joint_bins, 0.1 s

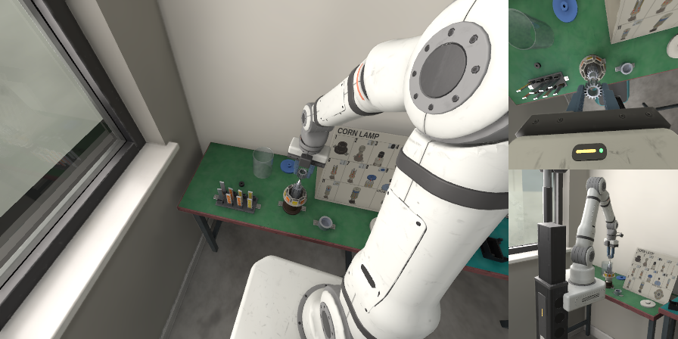R joints -21 14 126 -1 40 27, 433 144 993, 0 -1 -100, -10 -100 1, 32. Torso joints 524. Base. Camera -6 172 1547, 58 18 -80, 30 -95 0

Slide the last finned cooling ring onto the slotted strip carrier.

128 128 129 128 127 128 0 128 128 128 128
